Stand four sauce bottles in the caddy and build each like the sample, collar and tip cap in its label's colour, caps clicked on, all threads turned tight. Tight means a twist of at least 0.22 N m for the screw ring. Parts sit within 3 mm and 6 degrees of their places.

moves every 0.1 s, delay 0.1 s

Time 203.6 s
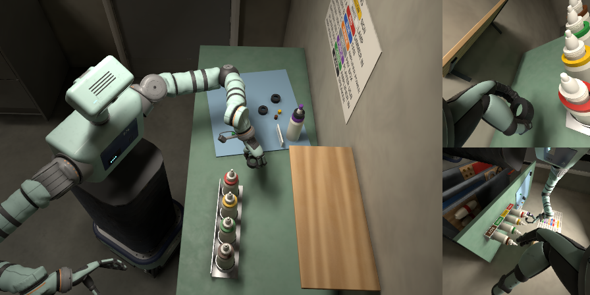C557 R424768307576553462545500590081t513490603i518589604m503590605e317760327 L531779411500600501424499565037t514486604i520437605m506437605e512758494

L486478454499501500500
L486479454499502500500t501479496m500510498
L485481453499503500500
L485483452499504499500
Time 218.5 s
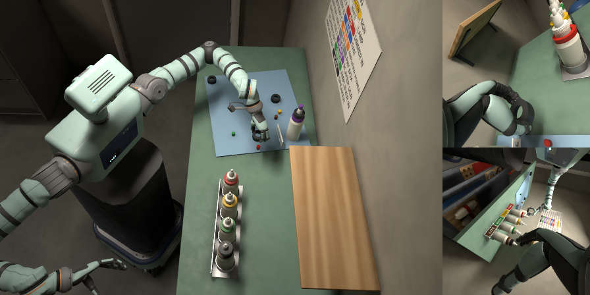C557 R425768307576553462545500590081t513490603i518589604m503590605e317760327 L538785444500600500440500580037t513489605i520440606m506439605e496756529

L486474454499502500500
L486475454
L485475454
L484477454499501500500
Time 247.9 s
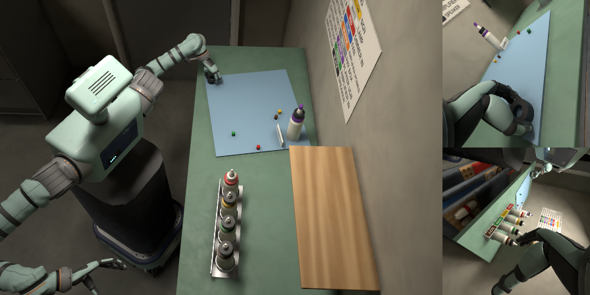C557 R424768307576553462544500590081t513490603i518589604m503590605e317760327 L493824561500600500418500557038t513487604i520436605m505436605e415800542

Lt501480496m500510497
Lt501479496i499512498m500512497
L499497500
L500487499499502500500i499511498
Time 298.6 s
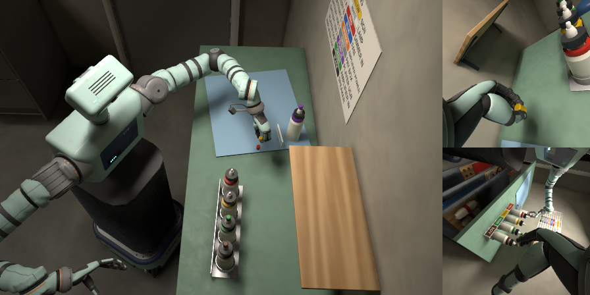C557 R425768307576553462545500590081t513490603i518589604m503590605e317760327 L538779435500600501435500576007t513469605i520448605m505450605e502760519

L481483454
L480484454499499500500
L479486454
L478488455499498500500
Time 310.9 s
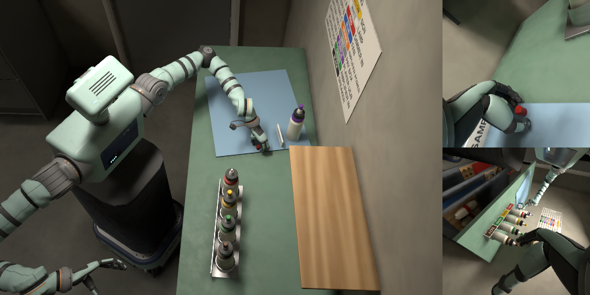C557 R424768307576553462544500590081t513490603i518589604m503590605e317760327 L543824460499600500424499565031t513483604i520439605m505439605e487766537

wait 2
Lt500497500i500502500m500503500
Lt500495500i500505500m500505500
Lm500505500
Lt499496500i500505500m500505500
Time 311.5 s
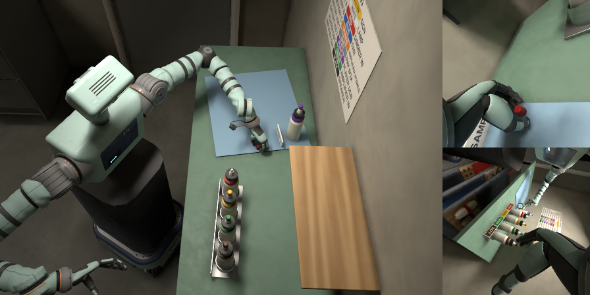C557 R424768307576553462544500590081t513490603i518589604m503590605e317760327 L543824460499600500424500565024t513479604i520443605m505443605e487766537

Lt499496500i500505500m500505500
Lt500496500i500505500m500505500
Lt500496500i500505500m500505500
Lt500496500i500505500m500505500
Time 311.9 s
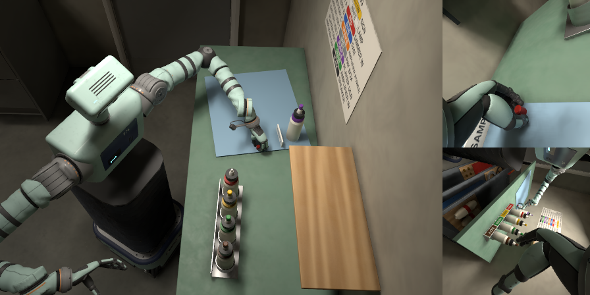C557 R424768307576553462544500590081t513490603i518589604m503590605e317760327 L543824460499600500424499565013t513475604i520448605m505449605e487766537

Lt500496500i500505500m500505500
Lt500501500i499505500m500501500
Lt500497499i499501499m500502499
Lt501491497i499503498m500504497
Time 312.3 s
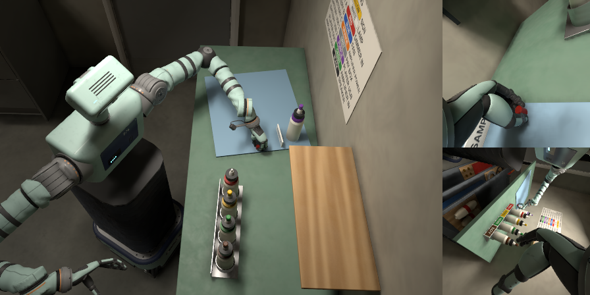C557 R424768307576553462544500590081t513490603i518589604m503590605e317760327 L543824460499600500424500565010t513474605i520452605m505451606e487766537

Lt501485495i499504498m500506497
Lt501488497m500505498
Lt501490497
hold
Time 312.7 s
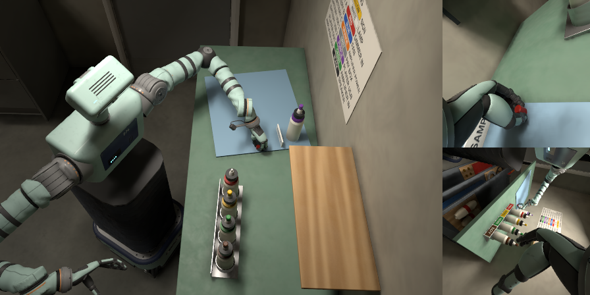C557 R424768307576553462544500590081t513490603i518589604m503590605e317760327 L543824460499600500424500565008t513472604i520451605m506451605e487766537

L499496500t501490497
L498487498
L497475495500500499500i499506498m499506497
L494464488
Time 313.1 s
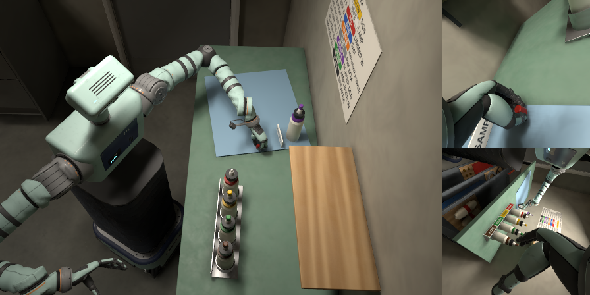C557 R425768307576553462544500590081t513490603i518589604m503590605e317760327 L543819459500600500424500565008t513472604i520451605m506451605e487763537

L490457480t501489497
L486456476t501488496
L484457473t501487496i498507498m500507497
L483460470
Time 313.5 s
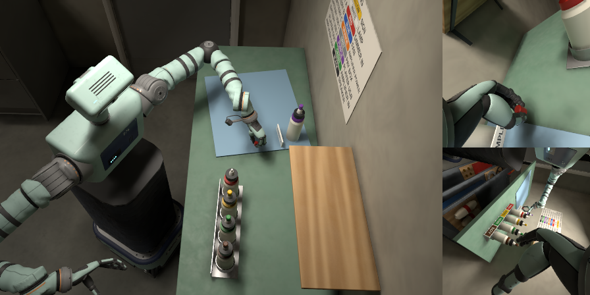C557 R424768307576553462545500590081t513490603i518589604m503590605e317760327 L537800449501600500424500564007t513472604i521452605m505452605e492756533

L482462468
L480465466i498507497
L478468464
L477471462
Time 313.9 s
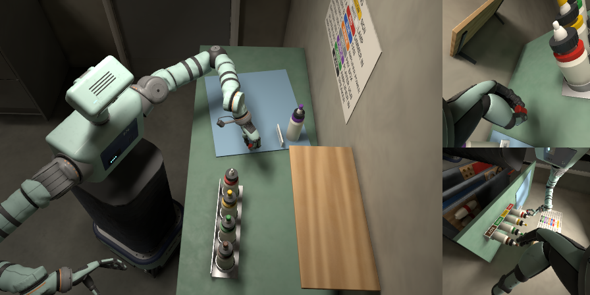C557 R424768307576553462545500590081t513490603i518589604m503590605e317760327 L529785434500600500424500564007t512472604i520452605m506452605e501755521

L476473461
L476474460
L477475460
L478477462499501500500e514490454
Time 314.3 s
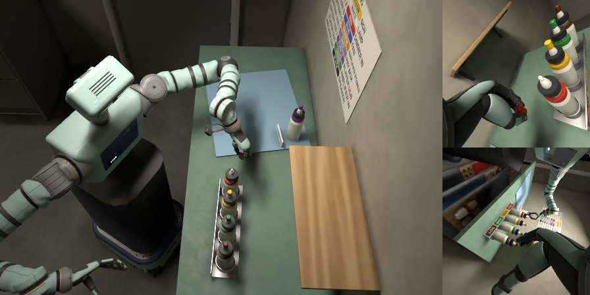C557 R424768306576553462545500590081t513490603i518589604m503590605e317760327 L517773413500600501424500565007t512472604i520452605m506452605e511751502

L480481466e510491458
L486490476e506495470
L492498487
L497500496
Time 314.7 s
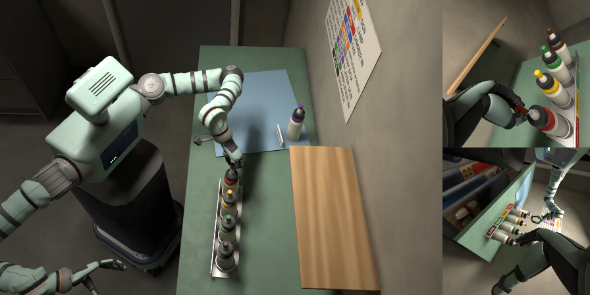C557 R424768306576553462545500590081t513490603i518589604m503590605e317760327 L512770404500600500424500565007t512472604i520452605m506452605e513749488

L499499501
hold
hold
Lt502486495
hold
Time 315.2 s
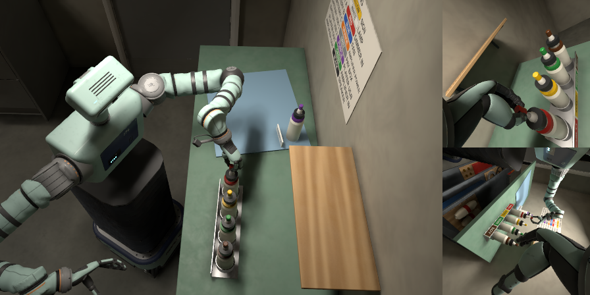C557 R424768306576553462545500590081t513490603i518589604m503590605e317760327 L512770404500600500424500565007t512472604i520452605m506452605e514749488

L500499502
L501499502
hold
hold
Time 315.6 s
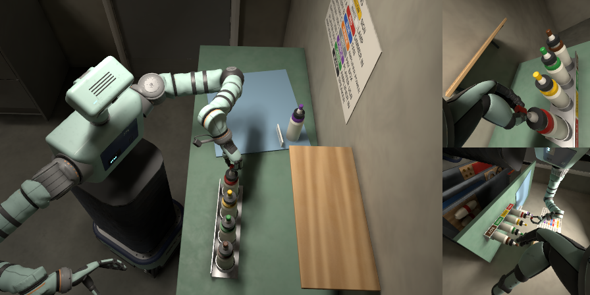C557 R424768306576553462544500590081t513490603i518589604m503590605e317760327 L512770404500600500424500565007t512472604i520452605m506452605e514749488

hold
L499499502
L499500503
L500501503
L500503502
L499504501
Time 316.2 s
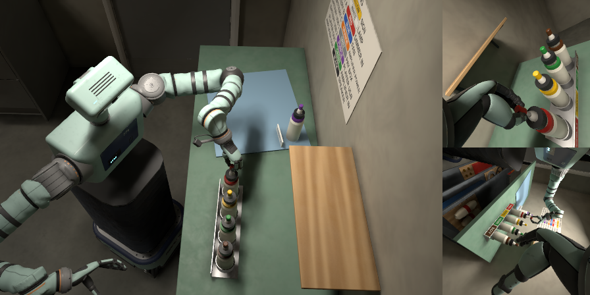C557 R424768306576553462544500590081t513490603i518589604m503590605e317760327 L512771404500600500424500565007t512472604i520452605m506452605e513750489

L499505501
L500504501
L500504501
L499504502
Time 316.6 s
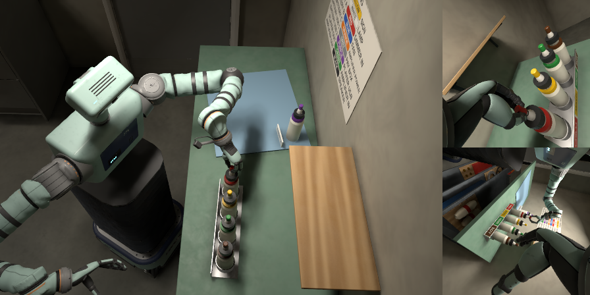C557 R424768306576553462544500590081t513490603i518589604m503590605e317760327 L512773404500600500424500565007t512472604i520452605m506452605e513751489

L499503502
L500502502
hold
hold
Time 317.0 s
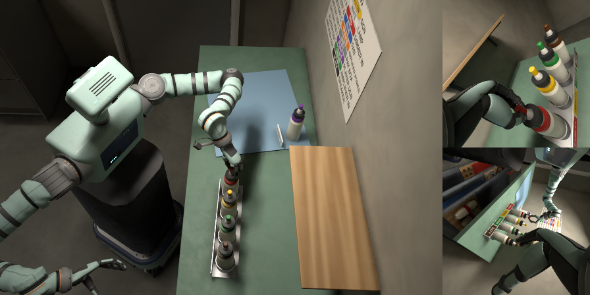C557 R424768307576553462544500590081t513490603i518589604m503590605e317760327 L512775404500600500424500565007t512472604i520452605m506452605e513752489

Lt502490497i499505498m499505498
Lt501497499i500502499m500502499
L499499501t500501500i500499500m500499500
Lt500501500i500499500
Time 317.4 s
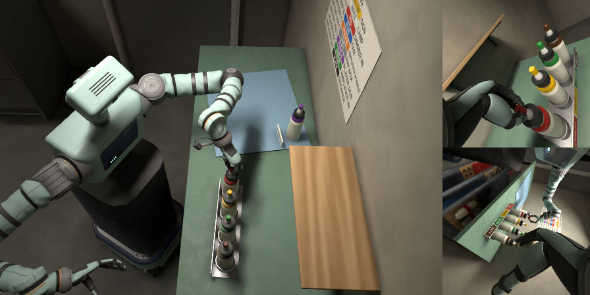C557 R424768306576553462544500590081t513490603i518589604m503590605e317760327 L512775404500600500424500565008t513473604i520451605m505451605e513752489

Lt500501500i500498500m500498500
Lt500502500i500498500m500497500
Lt500505500i500494500m500493500
Lt500505500i500494500m500493500
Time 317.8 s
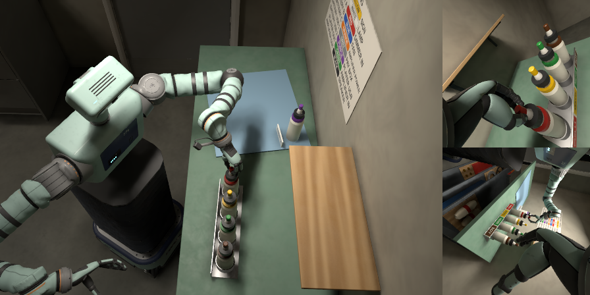C557 R424768306576553462544500590081t513490603i518589604m503590605e317760327 L512775404500600500424500565013t513475604i520449605m505449605e513752489

Lt500502500m500496500
hold
hold
hold
L500497501
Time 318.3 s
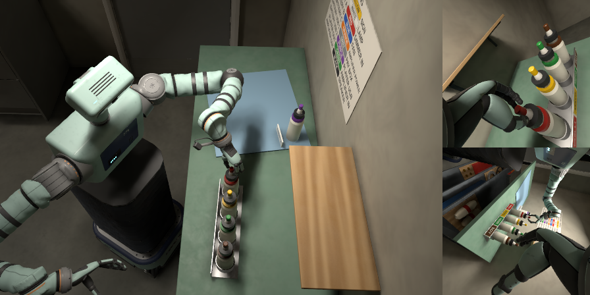C557 R424768306576553462544500590081t513490603i518589604m503590605e317760327 L512775404500600500424500565022t512478604i520443605m505443605e513752489

L500492501
L500488501
L502487499
L505488496
